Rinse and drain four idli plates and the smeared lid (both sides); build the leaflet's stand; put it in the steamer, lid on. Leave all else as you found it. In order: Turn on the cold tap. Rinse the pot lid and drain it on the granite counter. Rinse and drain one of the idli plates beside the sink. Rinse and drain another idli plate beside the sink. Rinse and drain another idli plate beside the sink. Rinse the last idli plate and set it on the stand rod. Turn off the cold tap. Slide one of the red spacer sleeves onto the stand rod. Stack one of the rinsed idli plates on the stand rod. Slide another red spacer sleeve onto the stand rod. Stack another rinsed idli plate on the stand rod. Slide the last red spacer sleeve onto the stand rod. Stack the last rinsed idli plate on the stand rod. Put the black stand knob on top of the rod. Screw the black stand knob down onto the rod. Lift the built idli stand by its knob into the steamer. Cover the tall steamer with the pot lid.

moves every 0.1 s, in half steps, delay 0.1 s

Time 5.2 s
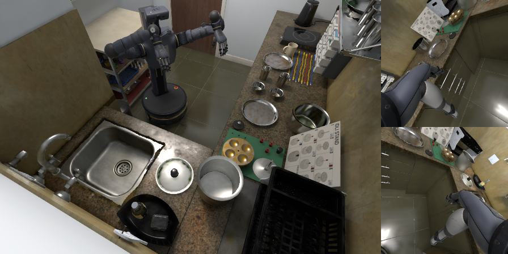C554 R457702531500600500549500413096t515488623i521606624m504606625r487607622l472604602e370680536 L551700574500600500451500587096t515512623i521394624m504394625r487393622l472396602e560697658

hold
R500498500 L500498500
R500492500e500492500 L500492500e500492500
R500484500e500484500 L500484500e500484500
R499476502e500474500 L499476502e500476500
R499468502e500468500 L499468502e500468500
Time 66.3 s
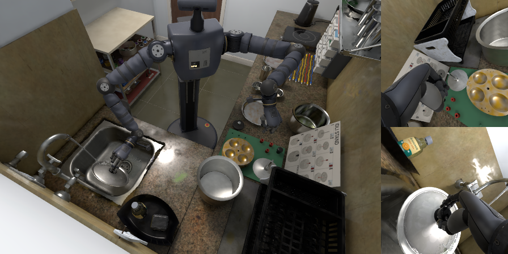C554 R400743356444559441500429429031t515527624i524570625m506574625r490543556l478542551e389672441 L596693387500600499465500594000t521456580i517453624m506456575r490460566l478461560e638640474

R497498510502496504500
R495498512502496504500
R495498512504496504500
R495500512504496504500
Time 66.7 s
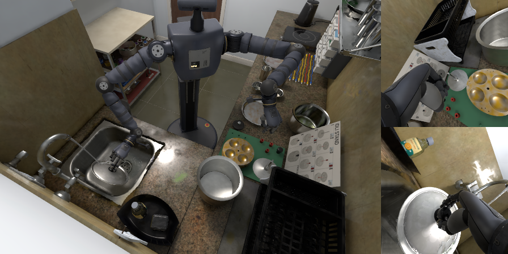C554 R399743358444559441504431427031t515527624i524570625m506574625r490543556l478542551e388670442 L596693387500600499465500594000t521456580i517453624m506456575r490460566l478461560e638640474

R497500512504496504500
R497498512504496504500
R495498512502496504500
R495498512502496504500
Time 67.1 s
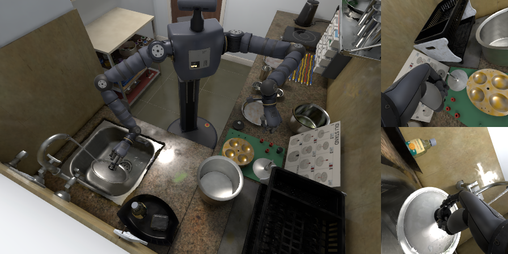C554 R398743360444559441508434426031t515527624i524570625m506574625r490543556l478542551e386668444 L596693387500600499465500594000t521456580i517453624m506456575r490460566l478461560e638640474

R495498512504496506500
R495498512504496506500
R495498514504496504500
R497498512502496504500
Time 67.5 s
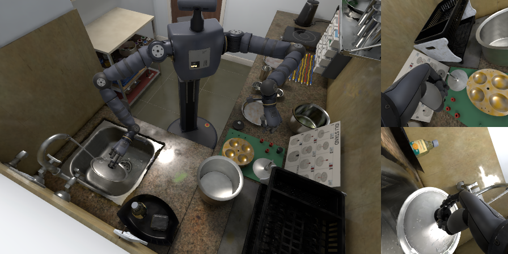C554 R397743363444559442513436424031t515527624i524570625m506574625r490543556l478542551e385666445 L596693387500600499465500594000t521456580i517453624m506456575r490460566l478461560e638640474

R497498512502496504500
hold
R498500504
hold
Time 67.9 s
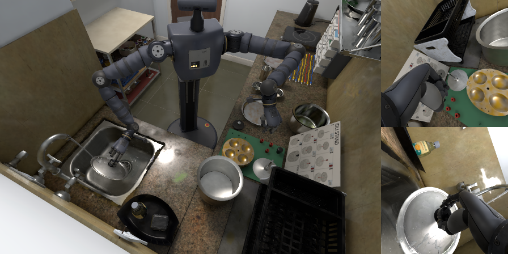C554 R396743365444559441515438423031t515527624i524570625m506574625r490543556l478542551e384665446 L596693387500600499465500594000t521456580i517453624m506456575r490460566l478461560e638640474

hold
hold
hold
hold
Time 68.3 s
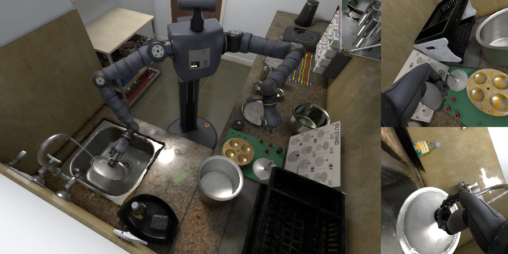C554 R396743365444559441515438423031t515527624i524570625m506574625r490543556l478542551e384665446 L596693387500600499465500594000t521456580i517453624m506456575r490460566l478461560e638640474

hold
hold
hold
hold
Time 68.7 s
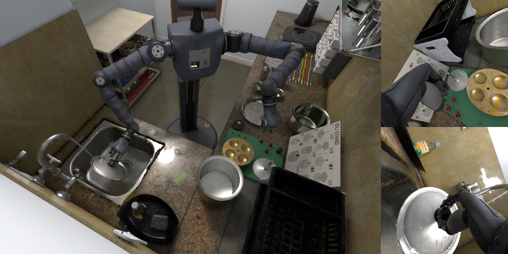C554 R396743365444559441515438423031t515527624i524570625m506574625r490543556l478542551e384665446 L596693387500600499465500594000t521456580i517453624m506456575r490460566l478461560e638640474

R500494506507490512500
R501490512516480521500
R501488514518476523500
R501488514518476523500
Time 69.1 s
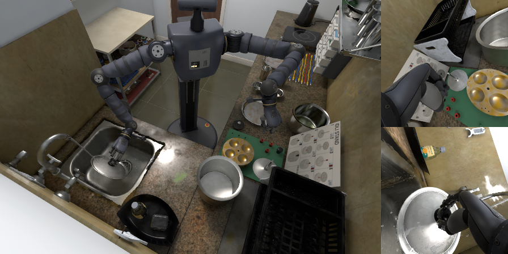C554 R396742366445558440530447421031t515527624i524570625m506574625r490543556l478542551e382661449 L596693387500600499465500594000t521456580i517453624m506456575r490460566l478461560e638640474

R503490514518476523500
R501490514516476523500
R501490514516476523500
R501488514518476525500
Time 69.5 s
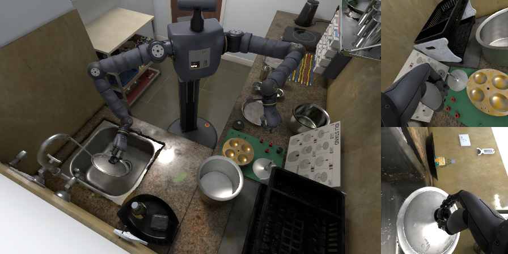C554 R397740369446556438552464423031t515527624i524570625m506574625r490543556l478542551e379655453 L596693387500600500465500594000t521456580i517453624m506456575r490460566l478461560e638640474

R503488514518476525500
R501488512518476523500
R501490512518476523500
R501490514516476523500
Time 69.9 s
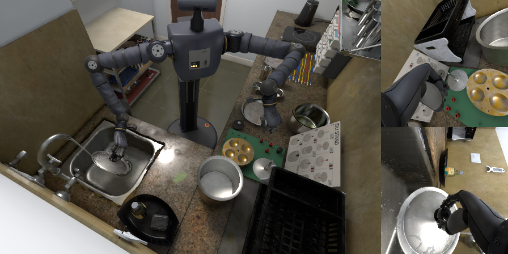C554 R397738372447555435570485430031t515527624i524570625m506574625r490543556l478542551e377648458 L596693387500600499465500594000t521456580i517453624m506456575r490460566l478461560e638640474

R501490514516476523500
R501488514518476523500
R505488514516478523500
R509488517512480525500
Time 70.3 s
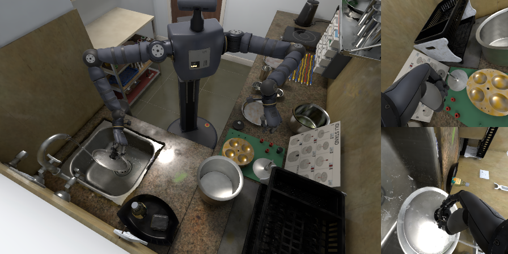C554 R397735374449554433582506443031t515527624i524570625m506574625r490543556l478542551e376643462 L596693387500600499465500594000t521456580i517453624m506456575r490460566l478461560e638640474

R516490521506482528500
R522490523500482530500
R526488524496484532500
R528488526492484535500
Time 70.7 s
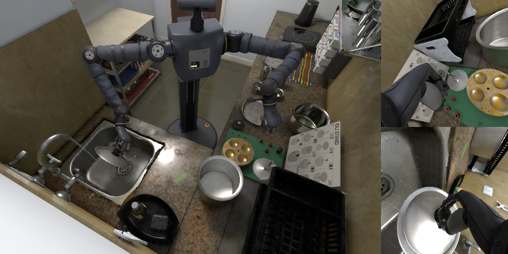C554 R402733379447544427585526454031t515527624i524570625m506574625r490543556l478542551e376641463 L596693387500600499465500594000t521456580i517453624m506456575r490460566l478461560e638640474

R530490526492484535500
R528490524492486533500
R524490520490486533500
R519492519490486535500
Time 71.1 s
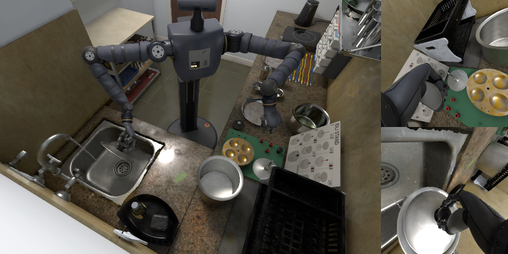C554 R407730384447526419581544461031t515527624i524570625m506574625r490543556l478542551e376642462 L596693387500600499465500594000t521456580i517453624m506456575r490460566l478461560e638640474

R513494511490488535500
R504496502488492533500
R485500483484494533500
R466504466484496533500
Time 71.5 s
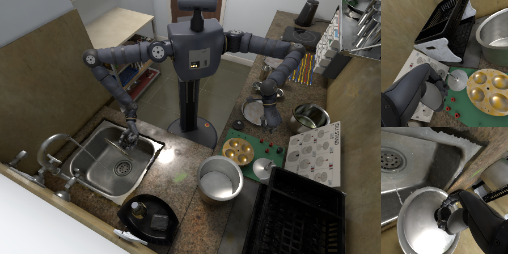C554 R408729383449505414570560462031t515527624i524570625m506574625r490543556l478542551e377646460 L596693387500600499465500594000t521456580i517453624m506456575r490460566l478461560e638640474

R451508455484496533500
R449510456484496531500
R466506472489496521500
R487500491
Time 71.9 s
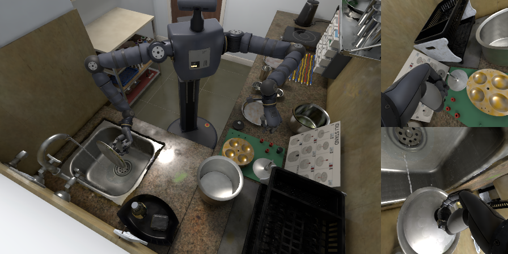C554 R398730375452486413558569457031t515527624i524570625m506574625r490543556l478542551e378651457 L596693387500600499465500594000t521456580i517453624m506456575r490460566l478461560e638640474

hold
hold
hold
hold
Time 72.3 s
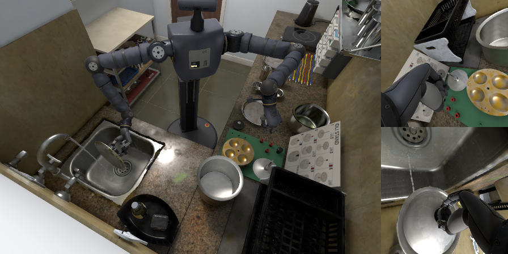C554 R398730375453486413558570457031t515527624i524570625m506574625r490543556l478542551e378651457 L596693387500600499465500594000t521456580i517453624m506456575r490460566l478461560e638640474

hold
hold
hold
hold
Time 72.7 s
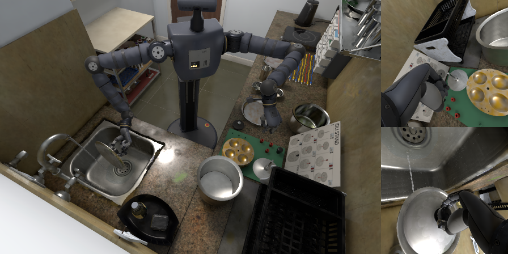C554 R398730375453486413558570457031t515527624i524570625m506574625r490543556l478542551e378651457 L596693387500600499465500594000t521456580i517453624m506456575r490460566l478461560e638640474

R497504486494500500500
R494510472490500503500
R492514467488500503500
R492514467488498501500
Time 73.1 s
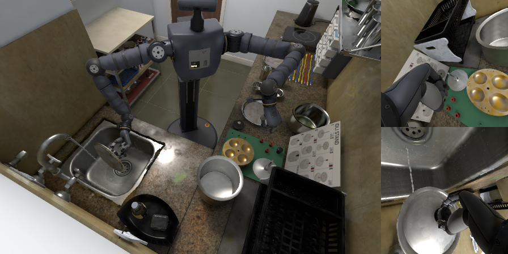C554 R397731370453480414557568453031t515527624i524570625m506574625r490543556l478542551e379655454 L596693387500600499465500594000t521456580i517453624m506456575r490460566l478461560e638640474

R492514467486498501500
R492512467486500503500
R492512467488500503500e516530475
R492512469488498501500
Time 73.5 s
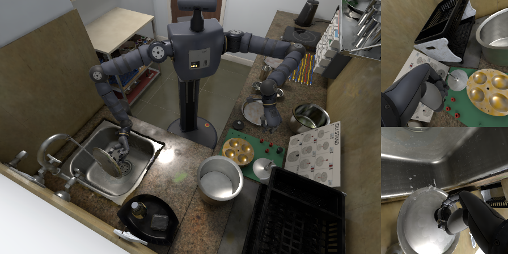C554 R395734363454472416556564448031t515527624i524570625m506574625r490543556l478542551e382662450 L596693387500600499465500594000t521456580i517453624m506456575r490460566l478461560e638640474

R494510470488498501500
R492512476492500503500
R491506483494500504500
R491504489496500504500
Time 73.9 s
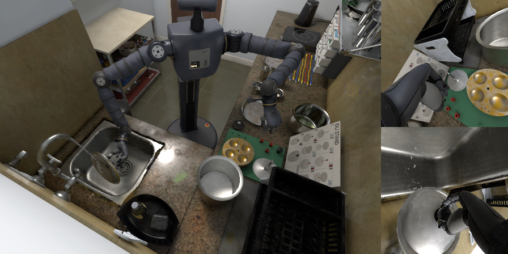C554 R394736358455465418556561444031t515527624i524570625m506574625r490543556l478542551e385667446 L596693387500600499465500594000t521456580i517453624m506456575r490460566l478461560e638640474

R494502494498502502500
R494500498500502502500
R492498501502502504500
R490498503502502504500
